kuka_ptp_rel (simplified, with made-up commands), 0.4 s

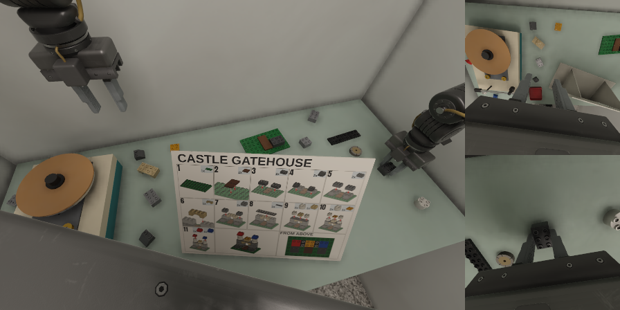R joints 89 36 -119 65 -62 11 -3, 600 -406 20, 0 0 -100, -82 -58 0, 30. L joints 146 49 -123 133 -76 33 5, 379 330 335, 0 0 -100, 30 -95 0, 42. Torso joints 742. Base. Camera 120 16 627, 56 13 -82, 23 -97 0

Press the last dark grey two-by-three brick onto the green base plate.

R: PTP_REL {A1 3.22, A2 0.89, A3 1.01, A4 3.33, A5 -3.13, A6 -0.10, A7 1.43}
R: GRIP(0.0)
L: PTP_REL {A1 0.01, A2 0.08, A3 -0.03, A4 0.01, A5 -0.03, A6 -0.02, A7 -0.07}
